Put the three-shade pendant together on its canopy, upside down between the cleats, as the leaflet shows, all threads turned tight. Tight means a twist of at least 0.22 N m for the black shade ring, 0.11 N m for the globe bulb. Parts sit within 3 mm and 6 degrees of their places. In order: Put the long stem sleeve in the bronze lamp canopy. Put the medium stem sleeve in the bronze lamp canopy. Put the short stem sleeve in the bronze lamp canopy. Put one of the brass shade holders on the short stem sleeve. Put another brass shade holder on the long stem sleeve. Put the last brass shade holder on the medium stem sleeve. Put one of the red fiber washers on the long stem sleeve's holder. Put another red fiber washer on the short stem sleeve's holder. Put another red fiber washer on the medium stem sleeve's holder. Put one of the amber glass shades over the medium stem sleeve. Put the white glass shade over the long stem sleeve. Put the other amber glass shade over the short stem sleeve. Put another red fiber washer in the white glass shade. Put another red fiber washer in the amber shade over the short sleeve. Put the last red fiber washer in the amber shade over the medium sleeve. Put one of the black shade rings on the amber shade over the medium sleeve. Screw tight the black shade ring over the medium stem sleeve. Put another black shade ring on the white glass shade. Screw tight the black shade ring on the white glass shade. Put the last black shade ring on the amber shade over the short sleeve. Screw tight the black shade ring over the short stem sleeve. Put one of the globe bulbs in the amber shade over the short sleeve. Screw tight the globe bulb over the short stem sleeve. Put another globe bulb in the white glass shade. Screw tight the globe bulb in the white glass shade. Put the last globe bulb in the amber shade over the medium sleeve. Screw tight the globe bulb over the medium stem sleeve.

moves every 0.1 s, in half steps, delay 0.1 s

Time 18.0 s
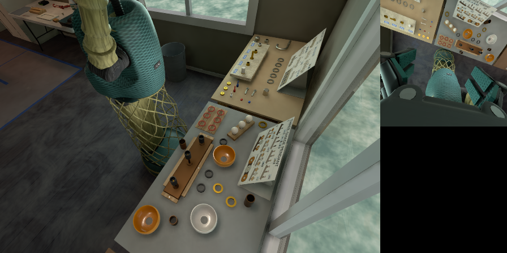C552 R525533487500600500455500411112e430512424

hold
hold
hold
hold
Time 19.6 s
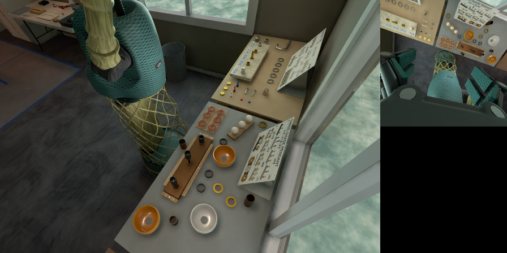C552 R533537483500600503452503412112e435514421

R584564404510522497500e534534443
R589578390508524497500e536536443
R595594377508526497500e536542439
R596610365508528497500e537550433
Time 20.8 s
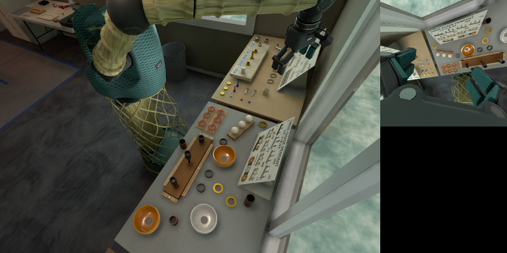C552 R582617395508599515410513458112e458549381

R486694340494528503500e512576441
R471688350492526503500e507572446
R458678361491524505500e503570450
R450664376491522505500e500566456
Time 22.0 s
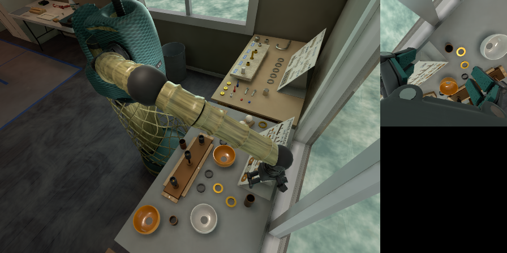C552 R559708324500600501400500497112e461587355

hold
hold
hold
hold
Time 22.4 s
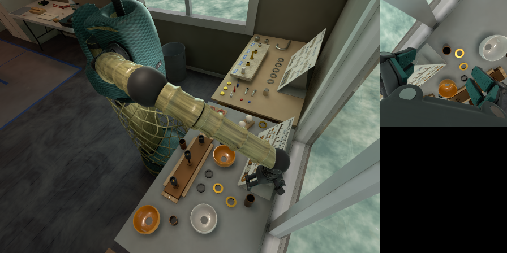C552 R557710323500600500400500498112e461587355

hold
R500498502
R500498504
hold
hold
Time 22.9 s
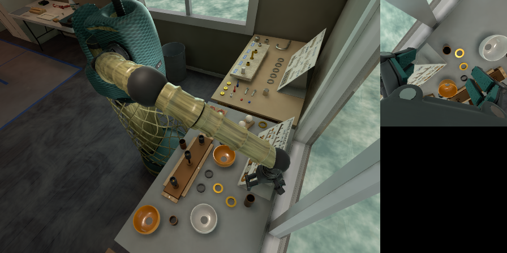C552 R557710323500600500400500498112e461587355

hold
R498524502500500500460
R496552502e509534491
R492582501e511548489
R492596501e515554491
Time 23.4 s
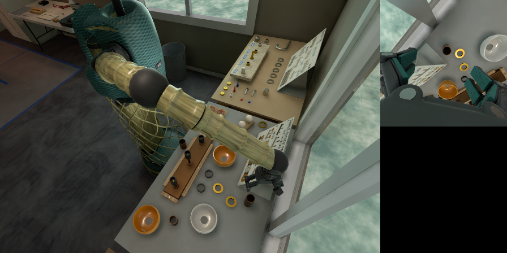C552 R557715323500600500400500498102e462590354

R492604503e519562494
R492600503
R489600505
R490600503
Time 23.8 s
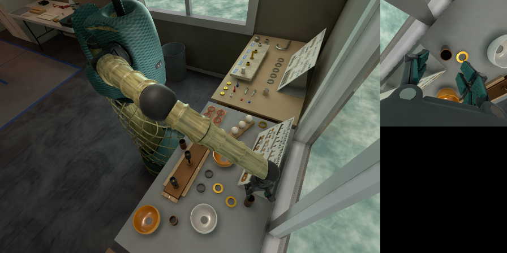C552 R555736323499600500400499498072e466603353

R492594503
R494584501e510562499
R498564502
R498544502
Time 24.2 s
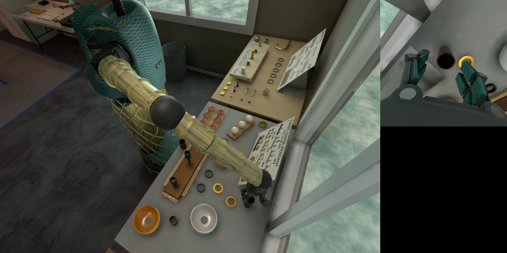C552 R553756324500600500400500498072e470617353

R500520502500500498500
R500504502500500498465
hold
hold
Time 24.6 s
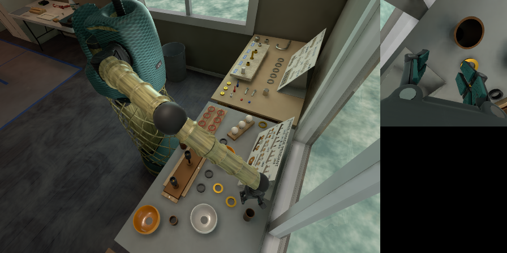C552 R553763324500600500400500498070e471622353

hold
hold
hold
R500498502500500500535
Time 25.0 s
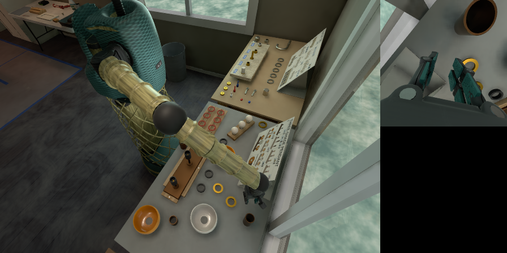C552 R553762324500600500400500498037e471622353

R500496500
R502480500
R502462500
R500448502
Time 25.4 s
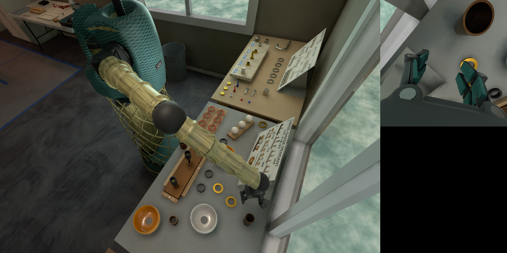C552 R554760324501600500400501498072e470621353

R498446504
R500452502
R500464500
R498480500e494490495
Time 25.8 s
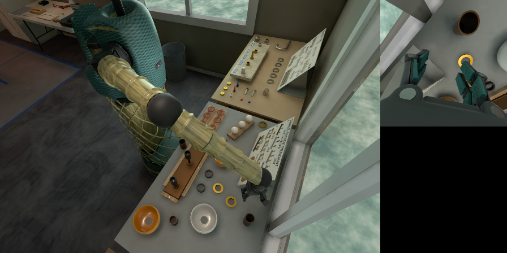C552 R553749324501600500400501498072e468612353

R500492500e492498495
hold
hold
R499476492500498502500
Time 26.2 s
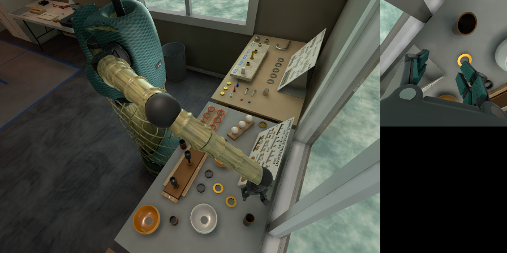C552 R553748324501600500400501498072e467610352

R494456475500490502500
R486456442500462500500
R477474413500438500500
R476500403500436500500
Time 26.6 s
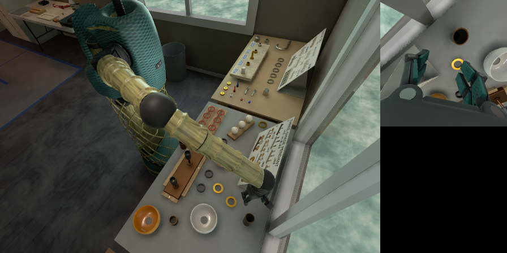C552 R551740315500600500402500479072e464608350

R480526418498446500500e475560471
R489538451498468500500
R494536475498488500500
R500520496
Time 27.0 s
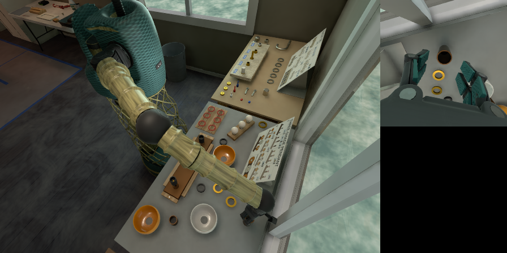C552 R548746300500600500414500449072e458619344

R500506502
hold
R500498500500500500500
hold
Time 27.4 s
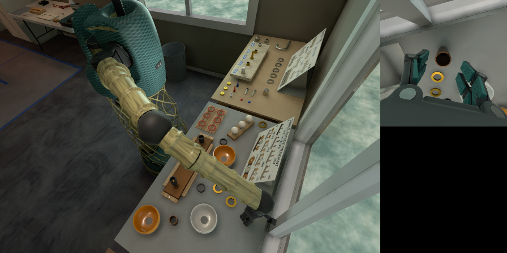C552 R547748299500600500414500449072e459622344

hold
hold
hold
R500518504
R502538504
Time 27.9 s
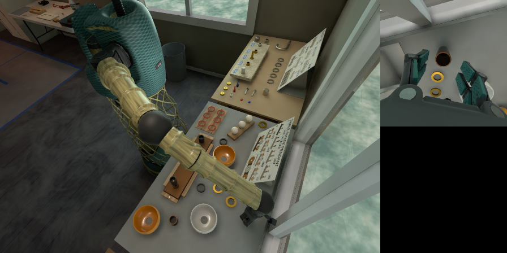C552 R548748299500600500414500449072e459622344

R501554506
R500556504
R498546502
R500532502
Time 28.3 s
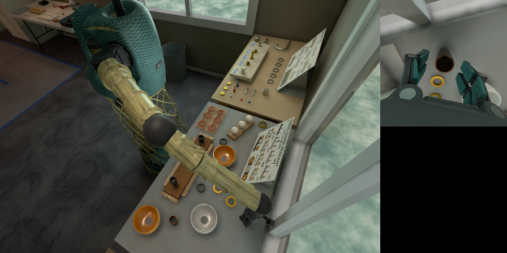C552 R548758300499600500414500448072e462630346

R500514502
R500504502498500498465
hold
R500498502500500500500
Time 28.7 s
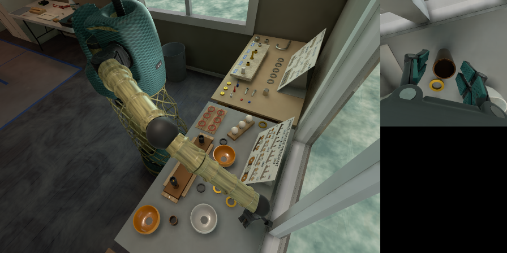C552 R548762300500600500414500449071e462633346

hold
hold
hold
hold
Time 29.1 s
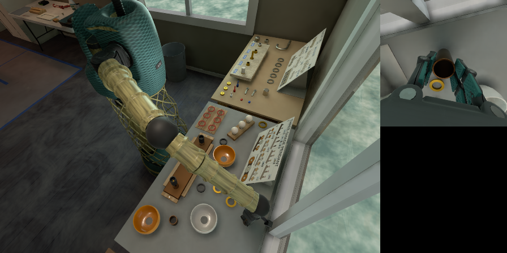C552 R548762300500600500414500449043e462633346

R500500502500500500490
hold
hold
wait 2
R495476506e485480488
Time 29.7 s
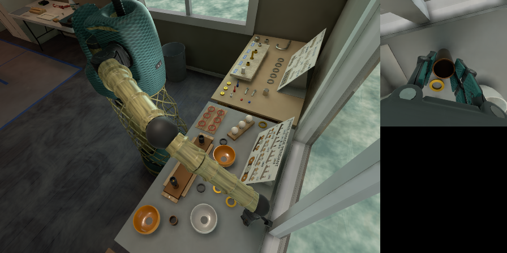C552 R548762300500600500414500449043e462633346

R486452515500498500500e476448483
R469428531500496500500e464412478
R448418553500492500500
R439416566500486500500
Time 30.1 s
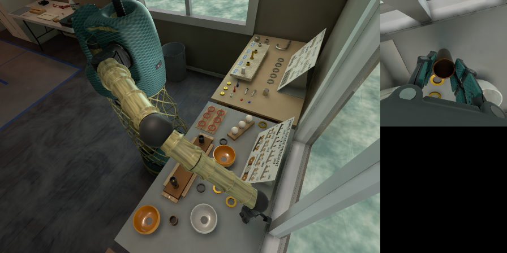C552 R544754303500600499415500447043e458622343

R430422575502482502500
R426430577502478502500e435404487
R426436577502474502500e433416489
R424438581502472502500e434418495
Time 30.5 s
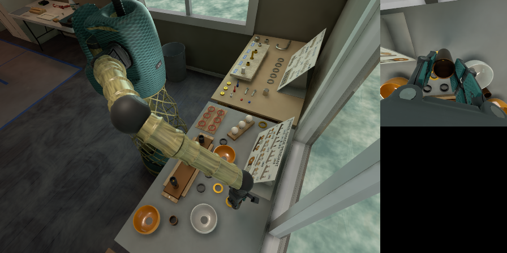C552 R530738318501600499422500437043e444598340

R424438581502472502500e438424500
R421440583502470502500e436430502
R421442583502468502500e437434506
R421446583500468502500e439438508
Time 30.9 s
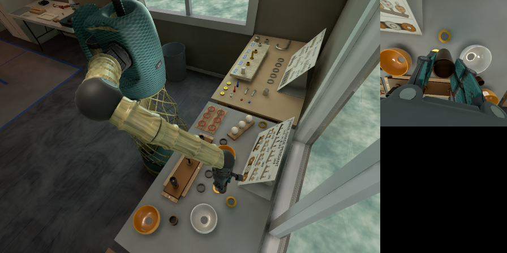C552 R514725336501600500437501422043e430580340

R421450585500468504500e439444508
R419454586500470504500
R419458586502470502500
R417468588502472502500e450456513
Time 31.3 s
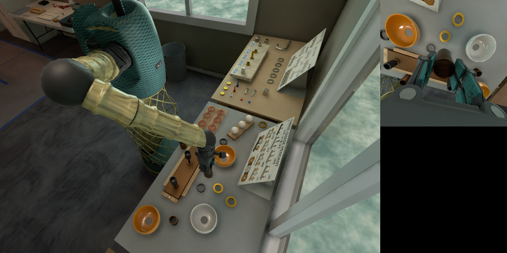C552 R497715353501600499457500410043e417567343

R417484588500476502500e462464514
R424506579500482502500e488476515
R439526564502488502500e513490511
R464536543502494502500e528504503
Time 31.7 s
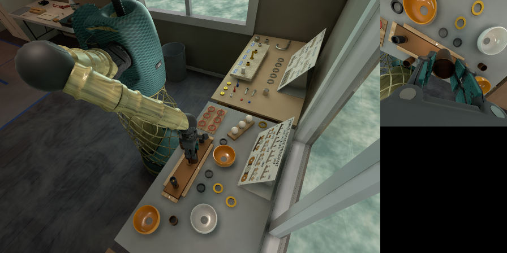C552 R480711371501600500473500404043e410558346

R482536522e528514499
R493522507
hold
hold
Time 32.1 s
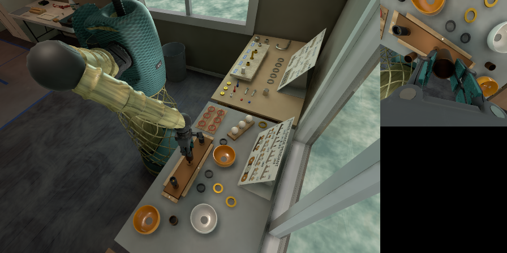C552 R474718377500600500476500403043e415560346

hold
R497500514
R493502527
R488504537
